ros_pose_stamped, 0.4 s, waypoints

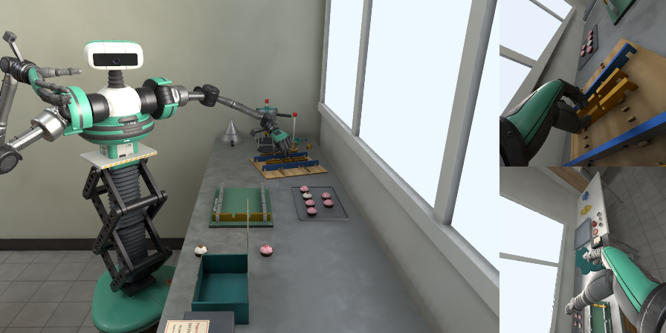R 426 -341 526, 68 73 -4, 66 -63 -40, 96, tips 15 -12 123, 21 106 124, 4 106 125, -13 107 122, -28 104 102. L 415 674 56, 41 18 -89, -82 50 -27, 17, tips 15 -31 125, 24 -63 125, 7 -63 126, -10 -40 66, -21 -39 60. Base. Camera 1518 -777 660, -64 69 -35, 73 68 0
right_pose: {position: {x: 0.4256, y: -0.3410, z: 0.5263}, orientation: {x: -0.705, y: -0.149, z: -0.565, w: 0.401}}
right_gripper: {position: 0.0960}
right_thumb: {thumb_x: 0.0149, thumb_y: -0.0120, thumb_z: 0.1231}
right_index: {index_x: 0.0211, index_y: 0.1057, index_z: 0.1242}
right_middle: {middle_x: 0.0039, middle_y: 0.1063, middle_z: 0.1253}
right_ring: {ring_x: -0.0126, ring_y: 0.1067, ring_z: 0.1216}
right_little: {little_x: -0.0281, little_y: 0.1044, little_z: 0.1022}
left_pose: {position: {x: 0.4146, y: 0.6743, z: 0.0563}, orientation: {x: -0.498, y: 0.836, z: -0.027, w: 0.229}}
left_gripper: {position: 0.0173}
left_thumb: {thumb_x: 0.0150, thumb_y: -0.0306, thumb_z: 0.1246}
left_index: {index_x: 0.0238, index_y: -0.0626, index_z: 0.1253}
left_middle: {middle_x: 0.0066, middle_y: -0.0631, middle_z: 0.1257}
left_ring: {ring_x: -0.0098, ring_y: -0.0400, ring_z: 0.0660}
left_little: {little_x: -0.0215, little_y: -0.0388, little_z: 0.0597}
base: {forward: 0.0000, left: 0.0000, turn_left: 0.000}

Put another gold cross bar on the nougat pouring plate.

left_pose: {position: {x: 0.4172, y: 0.6733, z: 0.0493}, orientation: {x: -0.497, y: 0.837, z: -0.031, w: 0.226}}
left_thumb: {thumb_x: 0.0151, thumb_y: -0.0307, thumb_z: 0.1246}
left_index: {index_x: 0.0231, index_y: -0.0634, index_z: 0.1253}
left_middle: {middle_x: 0.0066, middle_y: -0.0636, middle_z: 0.1250}
left_ring: {ring_x: -0.0099, ring_y: -0.0401, ring_z: 0.0658}
left_little: {little_x: -0.0213, little_y: -0.0388, little_z: 0.0597}
base: {forward: 0.0001, left: 0.0000, turn_left: 0.000}
